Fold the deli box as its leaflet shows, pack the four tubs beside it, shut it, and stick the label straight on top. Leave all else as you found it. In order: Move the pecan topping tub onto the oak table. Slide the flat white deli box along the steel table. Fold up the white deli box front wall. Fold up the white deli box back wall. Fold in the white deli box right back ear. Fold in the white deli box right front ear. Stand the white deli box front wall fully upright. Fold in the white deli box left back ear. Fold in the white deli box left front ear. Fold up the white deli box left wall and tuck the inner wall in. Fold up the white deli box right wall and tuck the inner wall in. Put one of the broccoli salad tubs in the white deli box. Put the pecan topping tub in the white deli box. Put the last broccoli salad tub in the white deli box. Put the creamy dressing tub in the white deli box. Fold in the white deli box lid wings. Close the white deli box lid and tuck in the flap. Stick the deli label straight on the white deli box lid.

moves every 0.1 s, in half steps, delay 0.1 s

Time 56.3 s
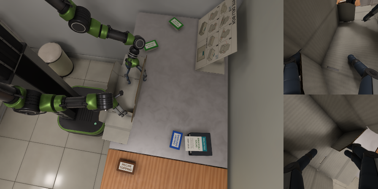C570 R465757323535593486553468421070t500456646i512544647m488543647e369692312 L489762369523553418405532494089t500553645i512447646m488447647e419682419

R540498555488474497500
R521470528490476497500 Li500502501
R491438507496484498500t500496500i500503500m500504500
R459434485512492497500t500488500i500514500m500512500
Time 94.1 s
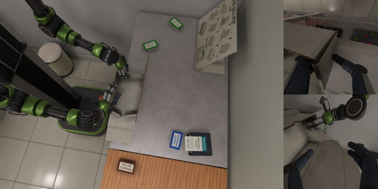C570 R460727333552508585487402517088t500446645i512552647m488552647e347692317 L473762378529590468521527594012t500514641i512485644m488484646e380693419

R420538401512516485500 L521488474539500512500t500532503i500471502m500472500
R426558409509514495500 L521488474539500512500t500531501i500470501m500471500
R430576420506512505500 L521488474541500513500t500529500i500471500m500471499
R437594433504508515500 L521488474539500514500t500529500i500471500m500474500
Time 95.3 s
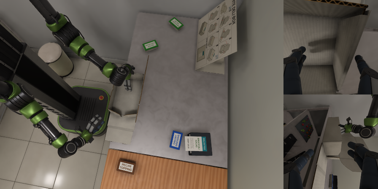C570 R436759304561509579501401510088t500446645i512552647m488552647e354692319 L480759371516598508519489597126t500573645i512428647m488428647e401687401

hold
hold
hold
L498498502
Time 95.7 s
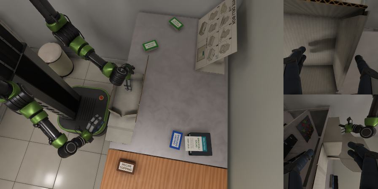C570 R435759304561509579502401510088t500446645i512552647m488552647e354692319 L480759371515598508519489597126t500573645i512428647m488428647e401687401

L495498506
L493498505
hold
hold
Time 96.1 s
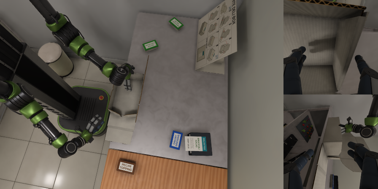C570 R435759304561509579502401510088t500446645i512552647m488552647e354692319 L479759371516598508519489597126t500573645i512428647m488428647e401687402

hold
R504502498 L498516496500498500500
R509502495500498500500 L499534492
R513504493 L499544492
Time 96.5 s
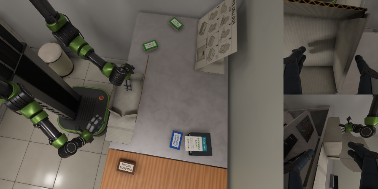C570 R436760304561509579502401510088t500446645i512552647m488552647e355692318 L479761371515598508519489598126t500573645i512428647m488428647e402687401

R517504492500496500500 L498542496500498500500
R529502491 L498528498
R544502489 L498524502
R562502487
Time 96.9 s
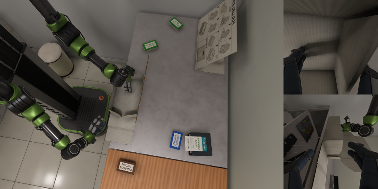C570 R440760303559509580502401510088t500446645i512552647m488552647e358693314 L480764370515599505519493598126t500573645i512428646m488428647e403686400

R570496486
R554472488502500500500
R529444491506500499500
R511424487510500497500
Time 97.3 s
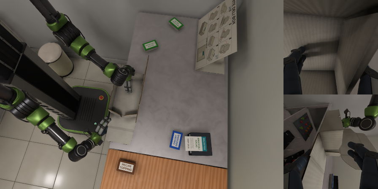C570 R449757301559508580502400509089t500446645i512552647m488552647e362693310 L480764370514599503519494598126t500573645i512428646m488428647e403686401

R506418479514500498500
R504420464514500498500t500503501
R501424456514500498500t500505501
R500424460515500496500t500508502 L494516501
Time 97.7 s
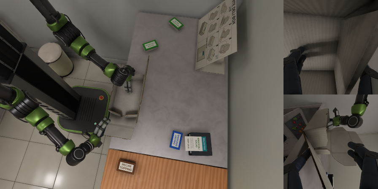C570 R450743296560502580501400502091t500443645i512552647m488552647e362693309 L480764370514599503519494598126t500573645i512426646m488428647e403686401

R503426474519500496500t500507501 Li500503502
R513440508525500495500
R526460541531500493500t500504500
R533488564535502494500
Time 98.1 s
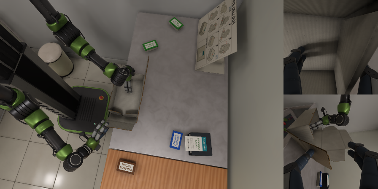C570 R452733295560490580498401489086t500449646i512552647m488552647e363693308 L480764370514599503519494598126t500573645i512427646m488428647e403686401

R536510572539504494500 Li500503502
R531536562537506494500
R523558549531508495500t500499500 Li500504502
R514574534516510500500
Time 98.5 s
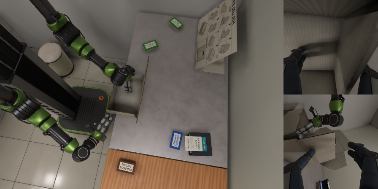C570 R457736305561472574494405469083t500451646i512552647m488552647e366692307 L480764370514599503519494598126t500573645i512427647m488428647e403686401

R508578523500510504500t500497500
R502558514493508505500t500494500
R501534512t500491499 Li500504501
Rt500489499
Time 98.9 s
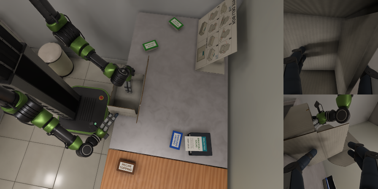C570 R458746307565473571493405470079t500455646i512552647m488552647e368692305 L480764369514599503519494598126t500573645i512429647m488428647e403686401

Rt500487499
Rt500486499
Rt500484499
Rt500484499
R501502510500498502500i500498500m500498500
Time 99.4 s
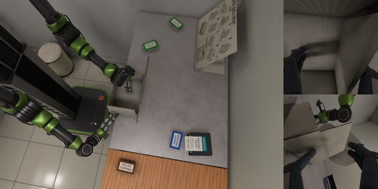C570 R458747307565474571494405470083t500451646i512552647m488552647e368692305 L480764369514599503519494598126t500573645i512428646m488428647e403686401

R502502516488498503500
R504500523471498507500t500494499m500497500 Li500502502
R505500529461500508500t500501500m500499500
R507498531455500509500t500509500i500494500m500494500
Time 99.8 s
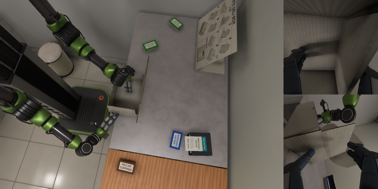C570 R459747308566485574496401483081t500451645i512550647m488550647e364693309 L480764369514599503519494598126t500573645i512428647m488428647e403686401

R507498529455500509500t500517499i500487500m500487500
R509496529453498509500t500520498i500483499m500483499
R509494529455496507500t500497500i500500499m500501500 Li500503501
R507494529455496507500t500491501i500505500m500506500
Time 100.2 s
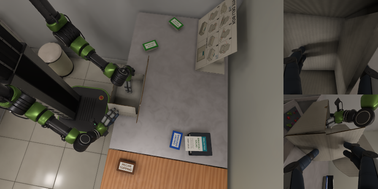C570 R460748312565510575502401511058t500463645i512539646m488537646e356693314 L480764369514599503519494598126t500573645i512428647m488428647e403686401

R507496529455494509500t500487501i500508500
R505500529453494511500t500492501i500504501m500501500
R505502527453494511500t500495500i500503500m500500499
R505504525453496511500t500501500i500498500m500497500
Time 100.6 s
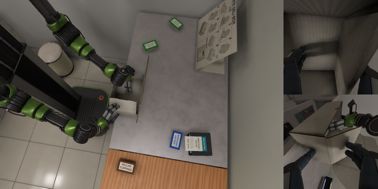C570 R461748316562533571507407537077t500451646i512546647m488544647e351692316 L480764370514599503518494598126t500573645i512427646m488428647e403686401

R506508521453496511500t500504500i500496500
R504512517451496511500i500495500m500495500 Li500504502
R505514513453494511500t500505500i500500501
R503516510456494511500t500505500i500495500m500496500
